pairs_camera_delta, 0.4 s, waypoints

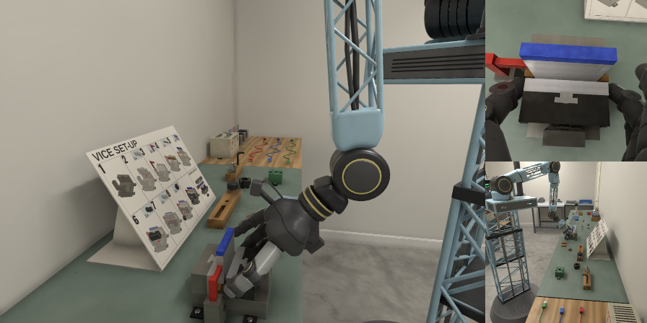R -4 198 539, -68 67 31, 19 -25 95, 101, tips 0 -63 177, 30 95 177, 0 62 178, -30 94 176. Base. Camera 401, 0 -96 -26

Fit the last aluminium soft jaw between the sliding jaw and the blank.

position x=-2 y=-12 z=-3 rotation rx=+0.1 ry=+0.0 rz=+0.0 grip=+5 thumb thumb_x=+0 thumb_y=-4 thumb_z=+0 index index_x=+0 index_y=+0 index_z=+0 middle middle_x=+0 middle_y=+1 middle_z=+0 ring ring_x=+0 ring_y=+0 ring_z=+0
